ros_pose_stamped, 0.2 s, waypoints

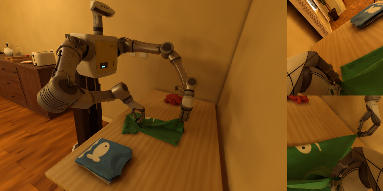R 452 -112 830, -1 0 -100, 88 47 -1, 0, tips 19 50 131, 25 64 135, 6 61 134, -11 59 132. L 717 -3 869, 0 -2 -100, -17 99 -2, 0, tips 19 -50 131, 25 -64 136, 7 -59 134, -11 -56 131. Base. Camera 777 -768 1313, -37 84 -39, 90 43 8
right_pose: {position: {x: 0.4517, y: -0.1121, z: 0.8299}, orientation: {x: -0.512, y: -0.859, z: 0.003, w: 0.003}}
right_gripper: {position: 0.0000}
right_thumb: {thumb_x: 0.0187, thumb_y: 0.0499, thumb_z: 0.1310}
right_index: {index_x: 0.0246, index_y: 0.0642, index_z: 0.1354}
right_middle: {middle_x: 0.0061, middle_y: 0.0610, middle_z: 0.1338}
right_ring: {ring_x: -0.0110, ring_y: 0.0585, ring_z: 0.1316}
left_pose: {position: {x: 0.7166, y: -0.0031, z: 0.8695}, orientation: {x: -0.083, y: 0.996, z: -0.011, w: 0.001}}
left_gripper: {position: 0.0000}
left_thumb: {thumb_x: 0.0188, thumb_y: -0.0503, thumb_z: 0.1308}
left_index: {index_x: 0.0249, index_y: -0.0637, index_z: 0.1360}
left_middle: {middle_x: 0.0067, middle_y: -0.0593, middle_z: 0.1344}
left_ring: {ring_x: -0.0110, ring_y: -0.0556, ring_z: 0.1314}
base: {forward: 0.0000, left: 0.0000, turn_left: 0.000}

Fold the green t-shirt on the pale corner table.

right_pose: {position: {x: 0.4496, y: -0.1001, z: 0.8501}, orientation: {x: -0.486, y: -0.874, z: 0.000, w: 0.000}}
right_thumb: {thumb_x: 0.0208, thumb_y: 0.0700, thumb_z: 0.1208}
right_index: {index_x: 0.0220, index_y: 0.0463, index_z: 0.1283}
right_middle: {middle_x: 0.0060, middle_y: 0.0555, middle_z: 0.1315}
right_ring: {ring_x: -0.0110, ring_y: 0.0591, ring_z: 0.1315}
left_pose: {position: {x: 0.7165, y: -0.0032, z: 0.8694}, orientation: {x: -0.083, y: 0.996, z: -0.011, w: 0.001}}
left_thumb: {thumb_x: 0.0208, thumb_y: -0.0703, thumb_z: 0.1208}
left_index: {index_x: 0.0222, index_y: -0.0448, index_z: 0.1286}
left_middle: {middle_x: 0.0062, middle_y: -0.0526, middle_z: 0.1307}
left_ring: {ring_x: -0.0110, ring_y: -0.0559, ring_z: 0.1314}
